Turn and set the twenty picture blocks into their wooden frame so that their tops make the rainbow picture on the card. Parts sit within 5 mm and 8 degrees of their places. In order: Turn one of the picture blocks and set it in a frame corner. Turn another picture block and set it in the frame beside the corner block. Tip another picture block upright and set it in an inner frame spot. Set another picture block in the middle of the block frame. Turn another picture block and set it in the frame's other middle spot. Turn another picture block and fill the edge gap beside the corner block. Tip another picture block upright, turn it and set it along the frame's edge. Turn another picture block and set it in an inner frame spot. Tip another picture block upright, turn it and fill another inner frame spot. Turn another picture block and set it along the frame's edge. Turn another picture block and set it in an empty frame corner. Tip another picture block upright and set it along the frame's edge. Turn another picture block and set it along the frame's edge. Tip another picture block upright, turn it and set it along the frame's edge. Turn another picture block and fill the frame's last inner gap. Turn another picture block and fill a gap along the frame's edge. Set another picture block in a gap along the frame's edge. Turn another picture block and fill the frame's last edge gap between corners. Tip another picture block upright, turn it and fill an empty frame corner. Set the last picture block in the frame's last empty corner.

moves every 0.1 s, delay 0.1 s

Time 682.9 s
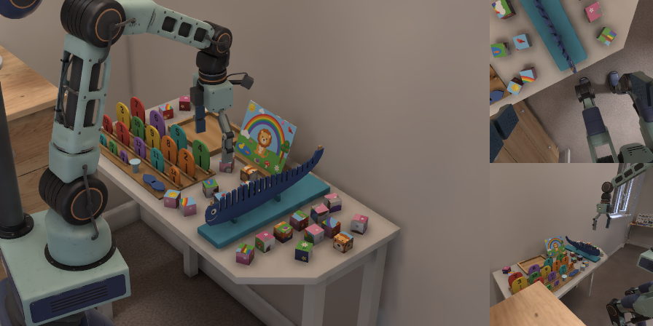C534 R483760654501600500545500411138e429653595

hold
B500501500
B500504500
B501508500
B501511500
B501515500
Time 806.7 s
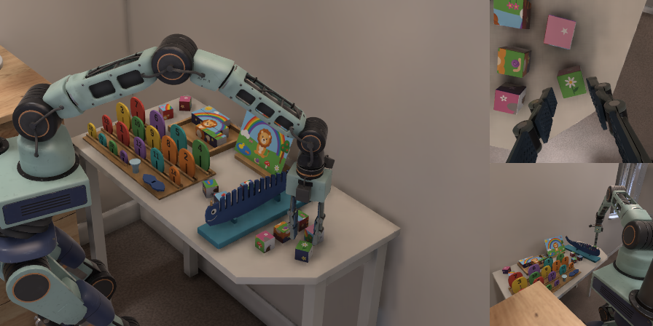C534 R538811636500600500593500463044e461701651

R500507500
R501514501500501500500
R501517501
R501514500
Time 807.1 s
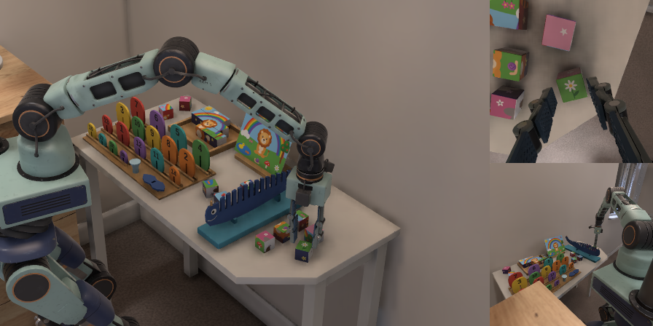C534 R538815637500600500593500462044e462702651

R500510500
R500506500
hold
hold
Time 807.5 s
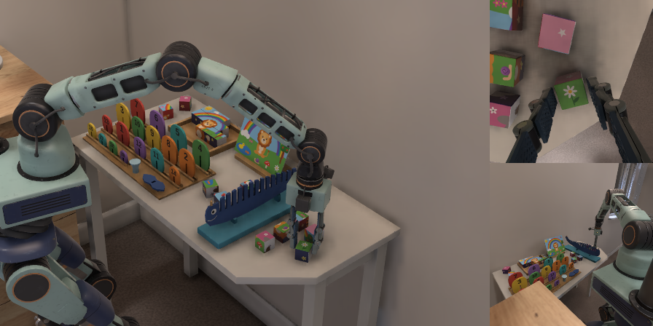C534 R538819637500600500593500462044e463705651

R500500500500500500481
hold
hold
hold
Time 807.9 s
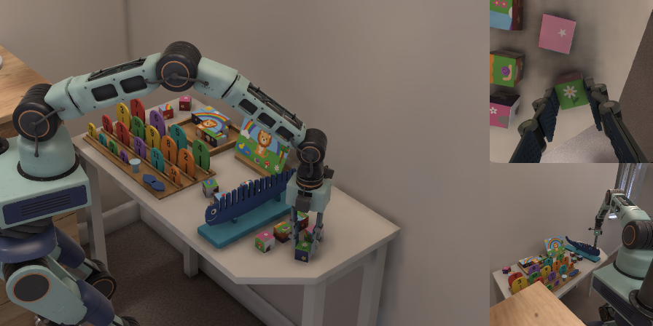C534 R538819637500600500593500462035e463705651

hold
hold
R498490504
R494477511500501500500
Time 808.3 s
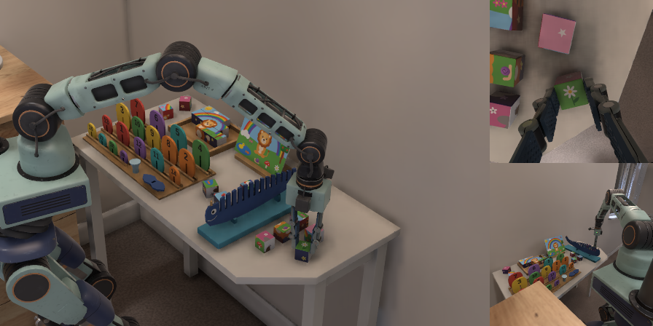C534 R538818637500600500593500462035e463705651

R487458526500503500500e483464520
R479444539500505500500
R474436550500506501500
R471438554500506502500
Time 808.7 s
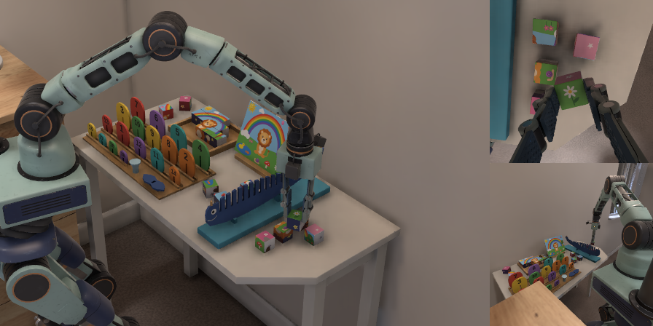C534 R532799649502600500590498457035e456690658

R470449558500506502500
R469462558500507501500
R469480557500507501500
R470493557500507501500
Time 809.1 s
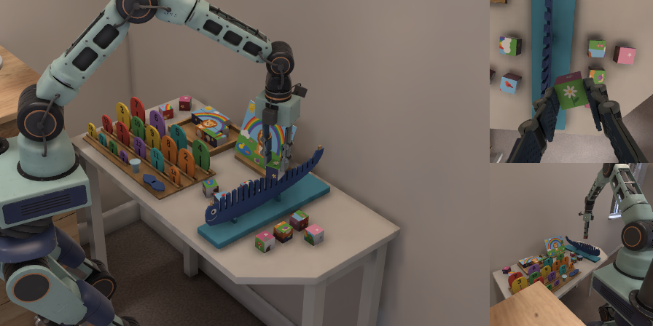C534 R519779674501600500586499448035e440673669

R471500556500506501500
R471501556500506501500
R470500556500506501500
R470500556501507501500
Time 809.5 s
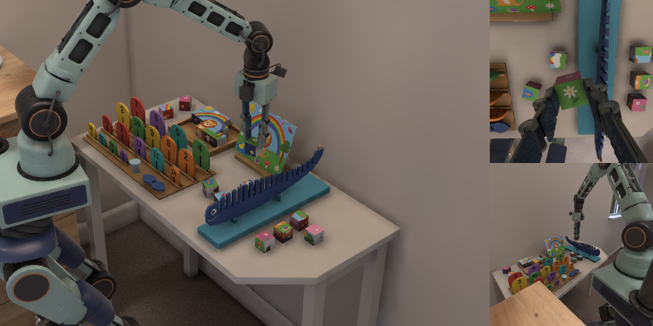C534 R506779699500600499580499440035e431668679

R471500556501507500500
R471500556500506500500
R471500556500506500500
R470503556501507501500
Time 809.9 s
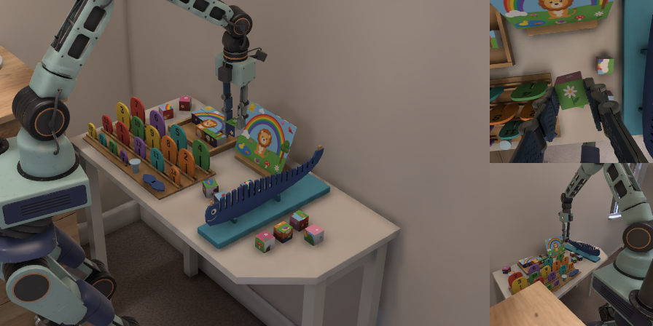C534 R493779723500600499574499433035e425667688

R471515555501506501500
R471531555500506500500e496515534
R473550552500506500500e501524540
R476559545501505500500
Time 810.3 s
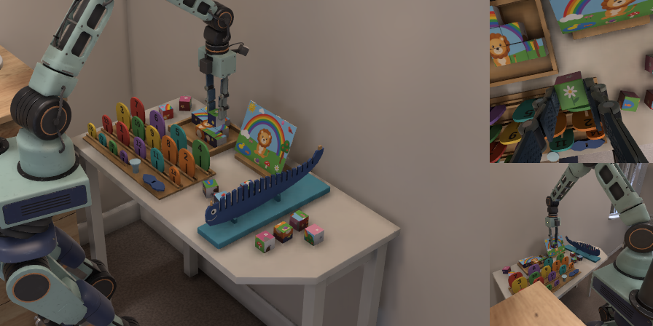C534 R481788747500600499567500426035e422671700

R484549530501504500500
R492529516
R498512506
R500504501
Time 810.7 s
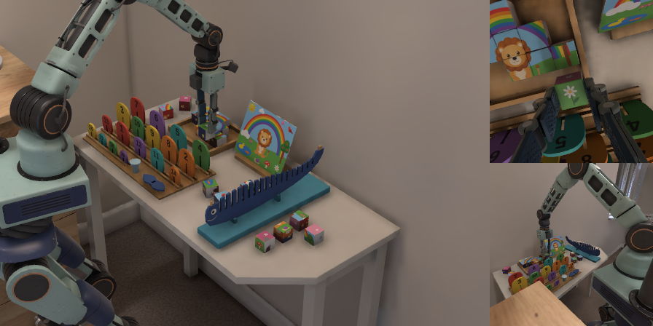C534 R475806759500600500564500423035e423681712

hold
hold
R501505500
R503510499500501500500
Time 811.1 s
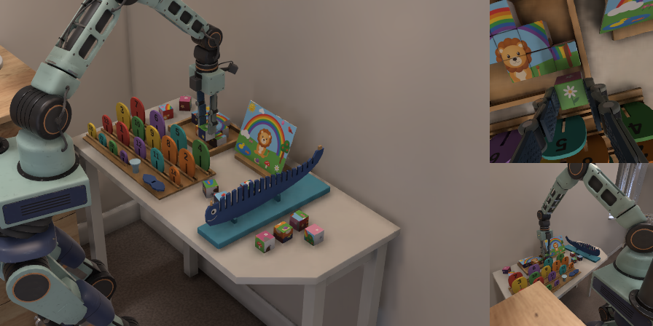C534 R475806759500600500564500423035e424681713

R504513500
R503512502
R502512502
R501511500
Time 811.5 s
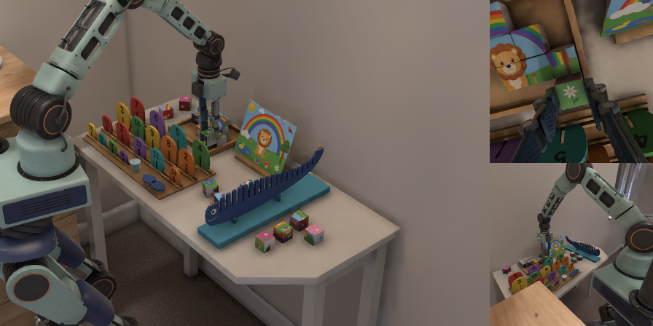C534 R476812759500600500563500422035e426685714

R501511499
R501511499
R501508499
R501504499
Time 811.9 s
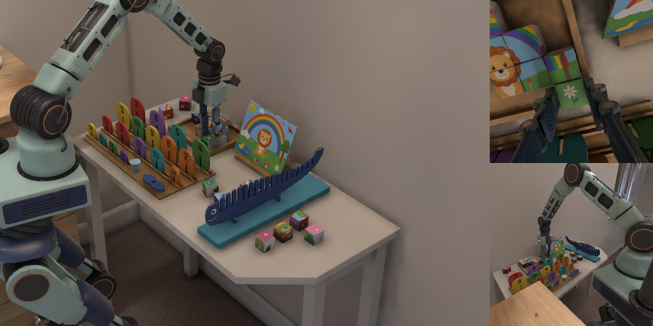C534 R476817759500600500563500422035e428687716

R500502499
hold
hold
R500501500499500500510
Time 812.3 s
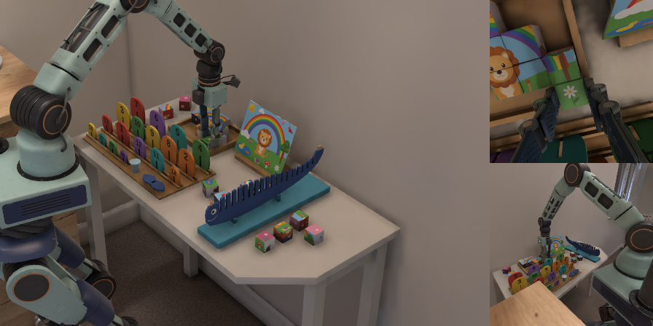C534 R476817759500600500563500422035e428688716

R500501500500500500509
R500501500500500500500
hold
R500494500
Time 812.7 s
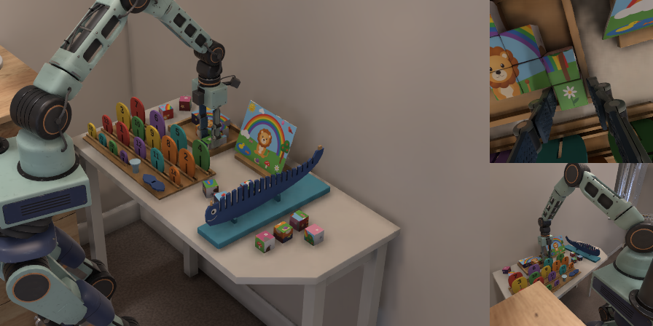C534 R476817759500600500563500422044e428688716

R500484499
R502467491501500499500
R506449479503500497500
R511439463505500495500
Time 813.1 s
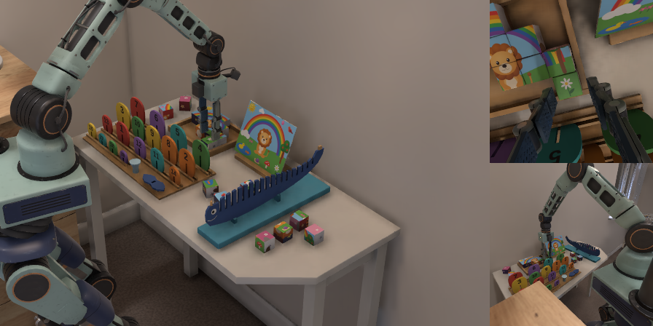C534 R477807756501600501563500422044e426683713

R514439448507500494500
R516454439508500494500
R517474436509500494500
R517491437509500494500
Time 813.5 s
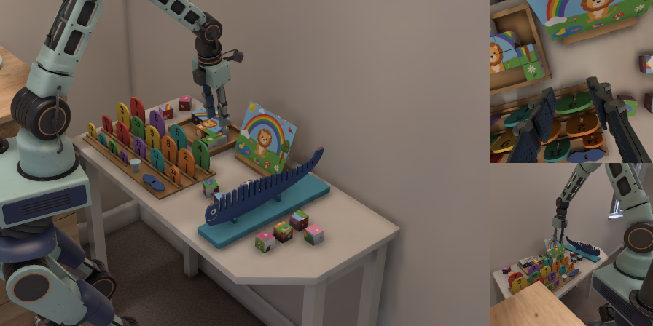C534 R483785733511599513563503423044e417664691

R517498437508500493500
R517500437508499493500
R517501437508499492500
R518501436507500491500
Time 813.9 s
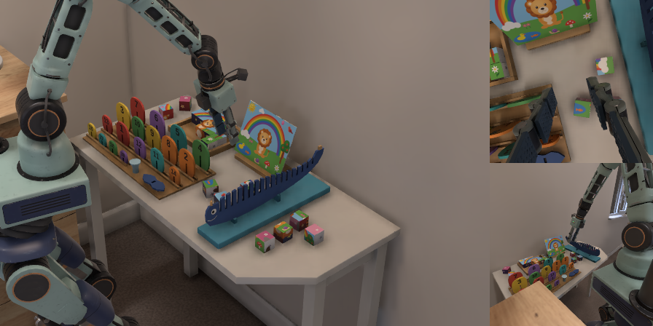C534 R490784706521594526564507424044e415657671

R517500436506501490500
R517501437505501490500
R518501436505501490500e504504466
R518501437505501489500
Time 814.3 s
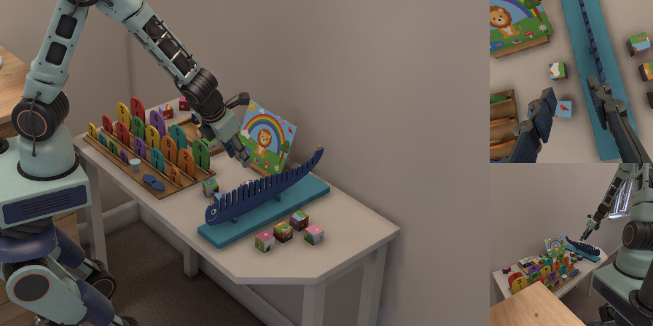C534 R498784678534588534564505423044e415657655

R518500436505502489500
R517508439505502490500
R516521443504501490500
R513539456503501492500
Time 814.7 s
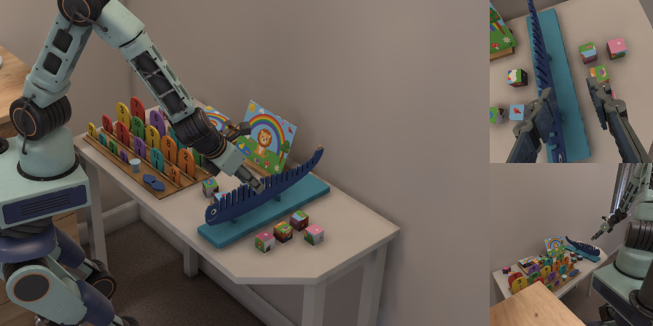C534 R505787651548578540562501422044e418661638

R508557473502501495500
R504558488501500498500
R501541497
R499521500
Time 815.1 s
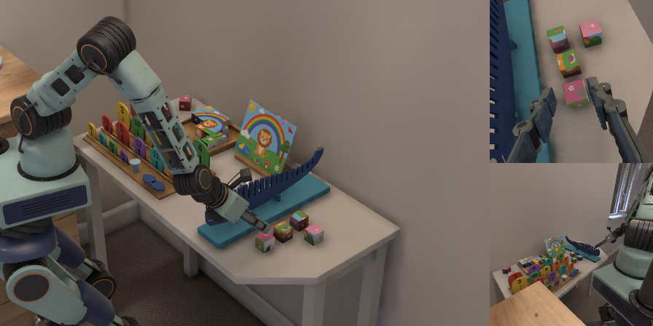C534 R508809640552574542562501422044e430677618

R500508500
R500502500
hold
hold
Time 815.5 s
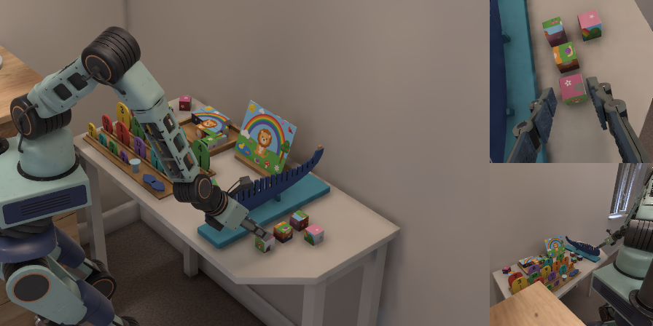C534 R508812640552574542562500422044e432681615

R499504500
R499509500500499500500
R499515500
R500518499
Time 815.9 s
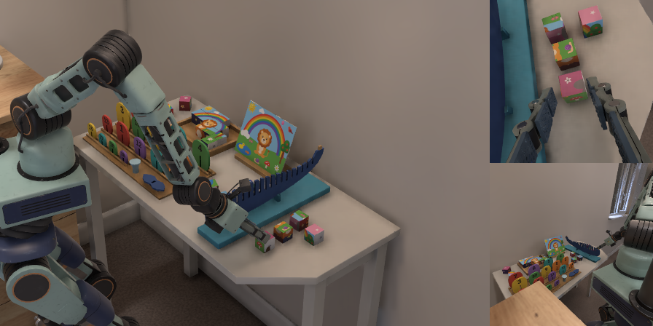C534 R507815641552574542563500422044e433683614

R500518500
R500515500
R500510500
R500506500
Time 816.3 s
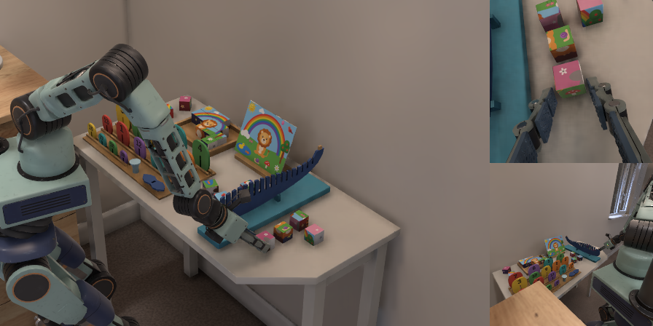C534 R507822640552574542563500422044e436689610

hold
hold
hold
R500500500500500500481
hold
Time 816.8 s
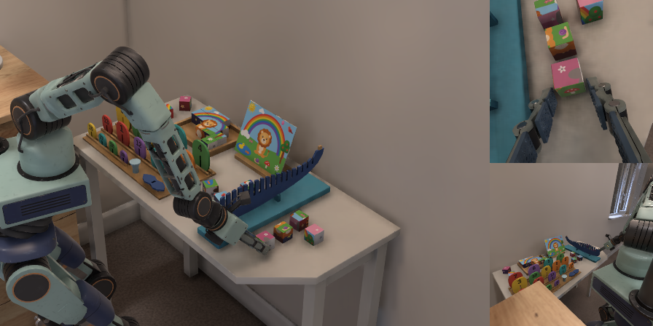C534 R507823640552574542563500422044e437690610

hold
hold
hold
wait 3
R498489502499499501500
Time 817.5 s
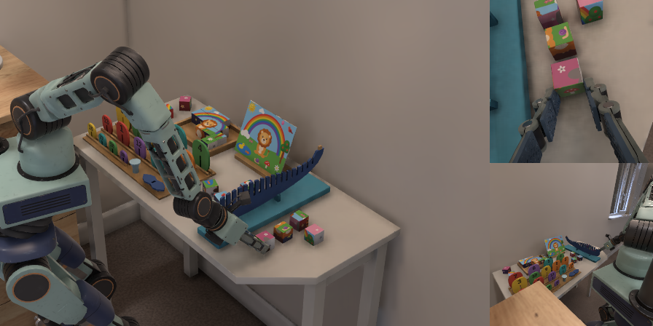C534 R507823640552574542563500422035e437690610

R496476504497498504500
R493460509493496508500
R490450514489494512500
R488445517487493515500
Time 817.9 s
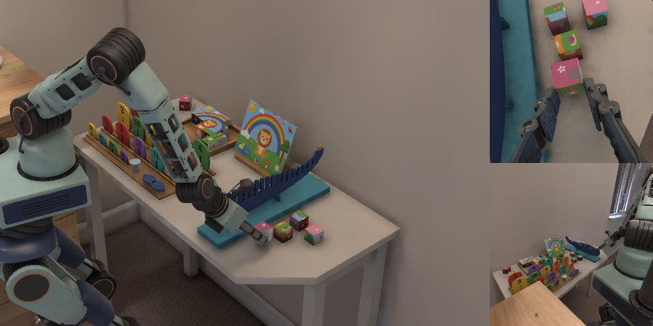C534 R506813642547579540565500424035e434680619

R487445518486493516500
R487446518484493516500
R485448520482492517500
R484454521480492518500
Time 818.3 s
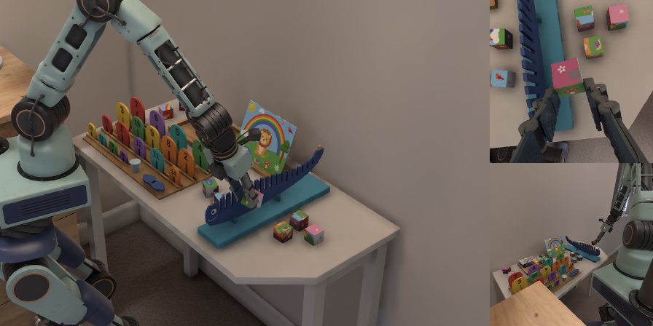C534 R501789650525593526573500431035e424662651

R484473521479492518500
R484490522479492517500
R484499522478491516500
R483501523478491515500
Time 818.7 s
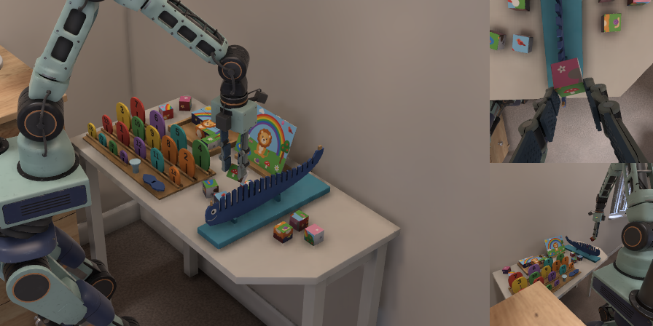C534 R494776660498600498580500441035e420660667

R483502524477491514500
R483506523477492513500
R483519523477492513500
R483536522478492512500
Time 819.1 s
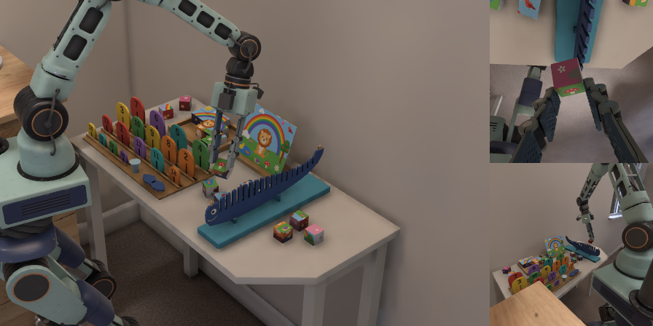C534 R486777670481591463588499452035e427666682

R484555521479492510500e527552556
R485562518482493508500
R490548512488495505500
R495527505495498502500
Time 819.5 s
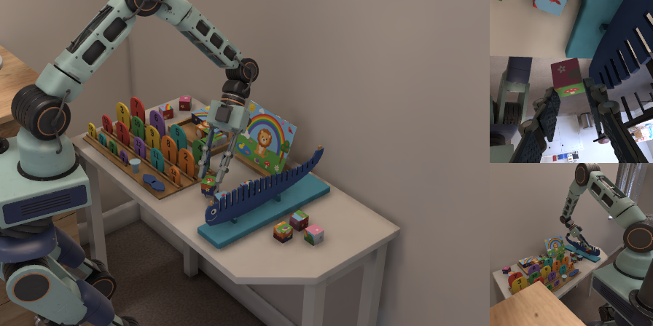C534 R480798679473571435592500462035e438688705

R498511501
R499503500501500500500
hold
hold
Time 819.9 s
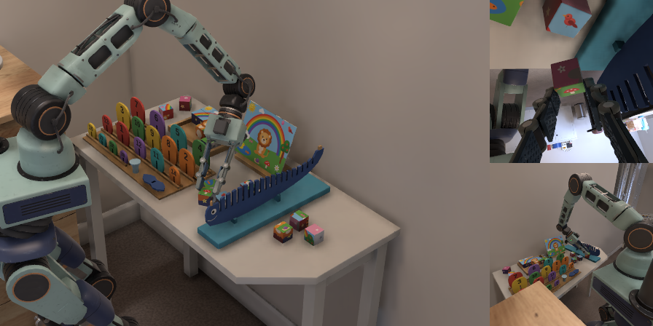C534 R478806680473567431593500464035e440694709

R500505499
R500512499
R500517499
R501519500
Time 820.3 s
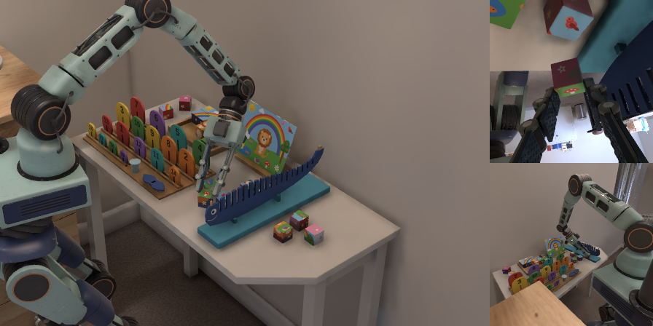C534 R478808680473567431593500464035e441696710

R500520500
R499519500
R500513500
R501506501
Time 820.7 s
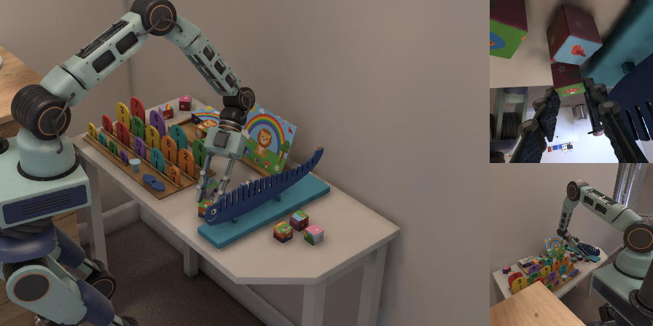C534 R478816680473567431593500464035e444702711

R500502501
hold
hold
hold
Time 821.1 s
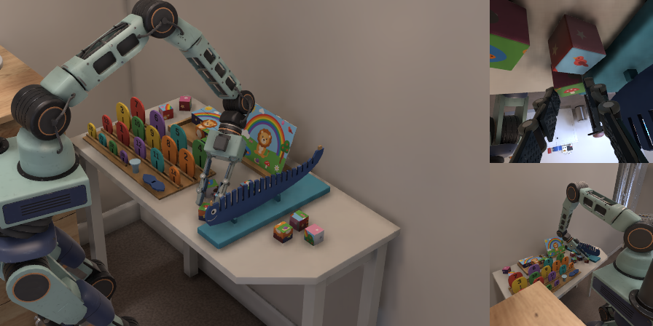C534 R478818680473567431593500464035e444703712

R500500500500500500510
R500500500500500500509
hold
hold
R500498499501500500500
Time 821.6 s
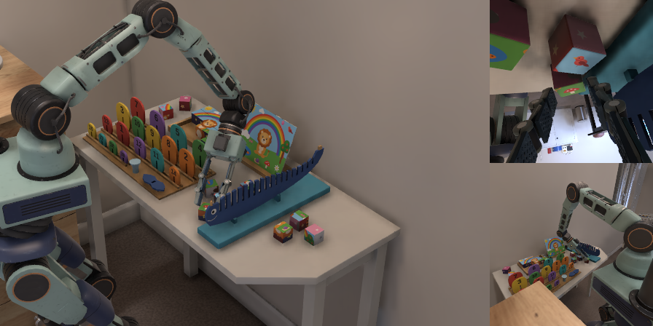C534 R478818680473567431593500464044e444703712

R500495499502500499500
R500491499507500497500
R500486499514500494500
R499486497521500492500
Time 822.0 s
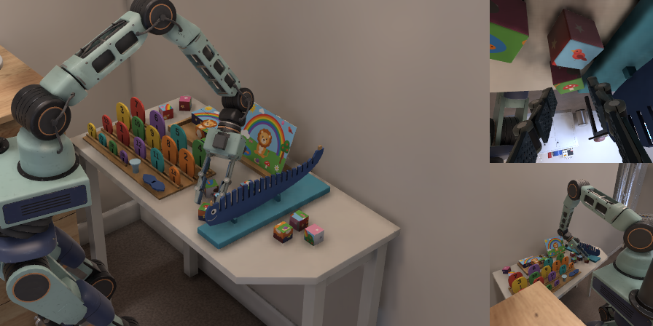C534 R478816680475571434593500464044e443698709

R498490496525500491500
R498495496527500490500
R498498497527500490500
R499498496526501490500
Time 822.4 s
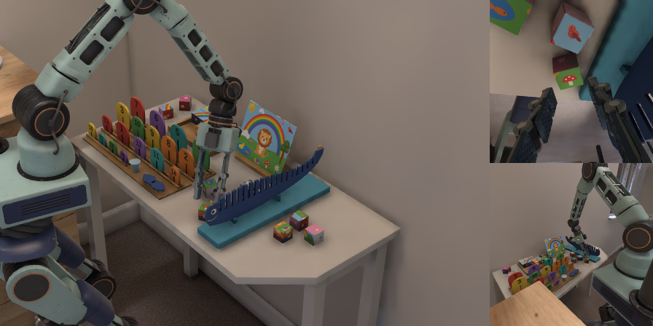C534 R477812678486592463593500464044e436677692

R499499497523501492500
R500499497518500494500
R500499498510500496500
R500500500505500498500
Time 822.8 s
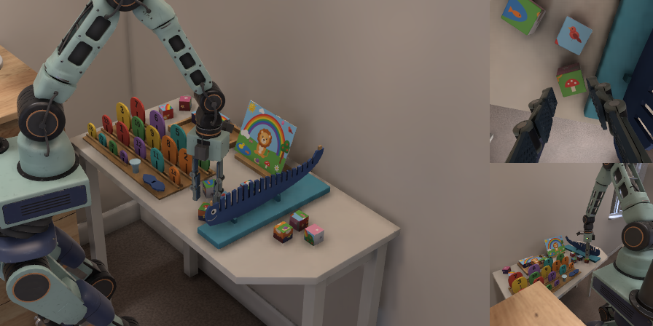C534 R477811677498600496593500464044e432667671

hold
R500500500
hold
hold
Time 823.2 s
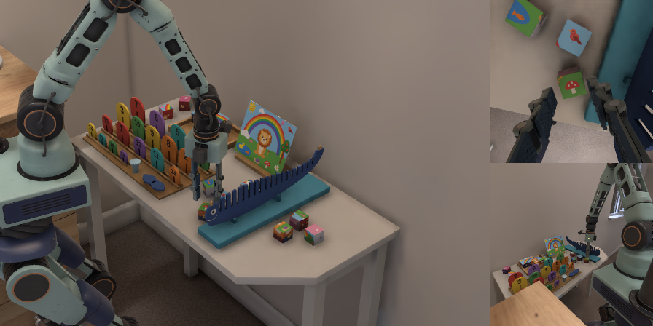C534 R477811677500600500593500464044e432666668

R500506499
R500512500
R500514500
R500512500
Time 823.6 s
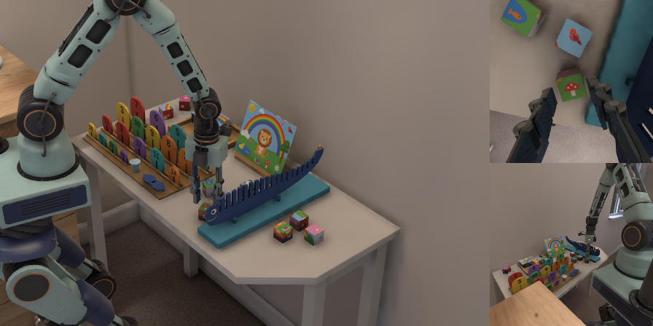C534 R477814677500600500593500464044e434668668

R500509500
R500505500
hold
hold
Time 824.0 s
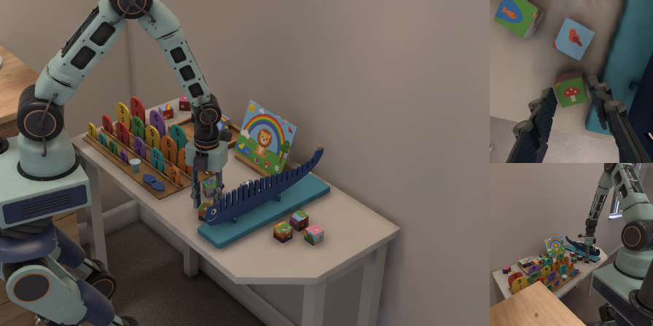C534 R477818676500600500593500464044e437670669

R500500500500500500481
hold
hold
hold
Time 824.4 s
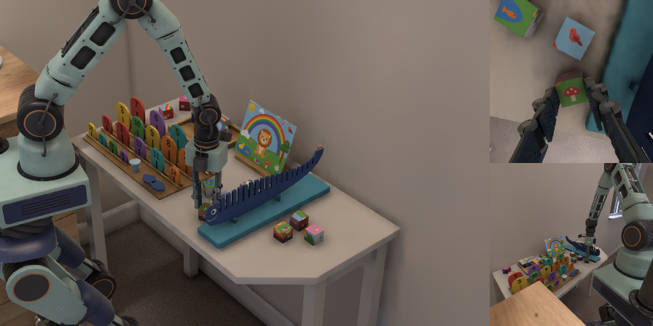C534 R477818676500600500593500464035e437670669

hold
hold
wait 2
R500491504500501500500
R499479511500502500500
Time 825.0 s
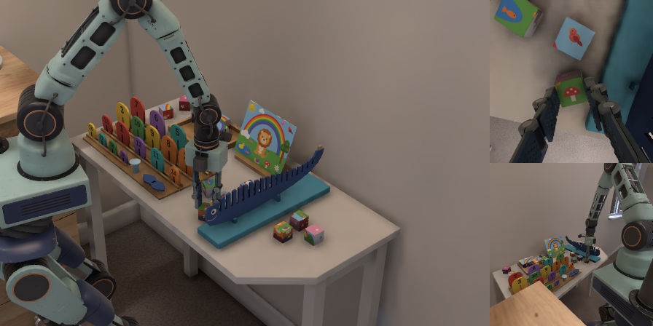C534 R477817677500600500593500464035e437670669

R497462525500504500500
R496449539500507500500
R496442552500509500500
R495446558500509501500
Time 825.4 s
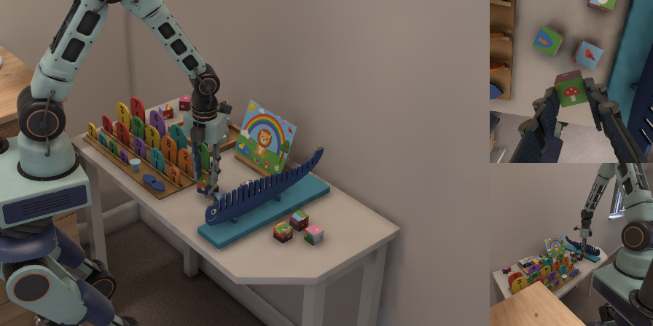C534 R476799689501600500590499457035e425662672

R495462560500510501500
R495479561500510501500
R495493560500510500500
R495499560501510500500
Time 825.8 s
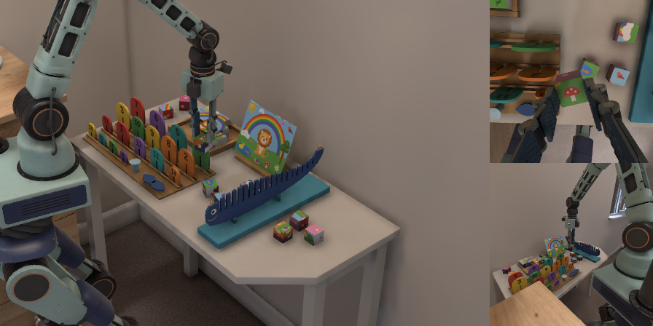C534 R474785715500600499583500444035e415659679

R495500560501510500500
R495501559501510500500
R495506559500510500500
R495514559501510500500
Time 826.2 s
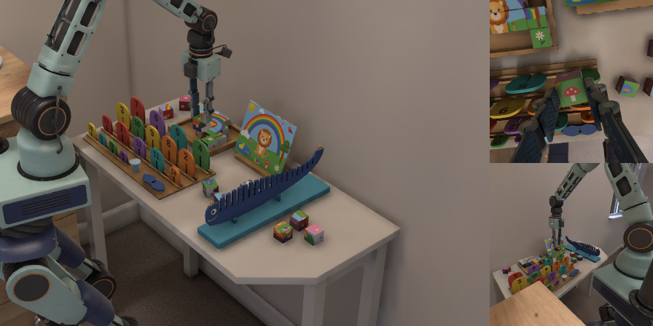C534 R471785741500600499573500432035e418664691

R495533554501509500500
R495547545501507499500
R497542531501505499500
R499527516
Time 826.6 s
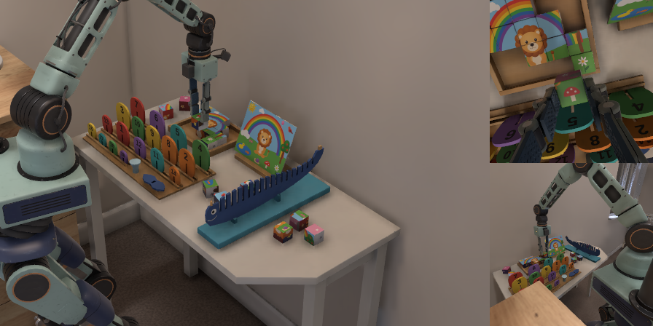C534 R469800763499600499564499423035e422677708

R501512505
R501503500501501500500
R500500499
R500500499500500500500
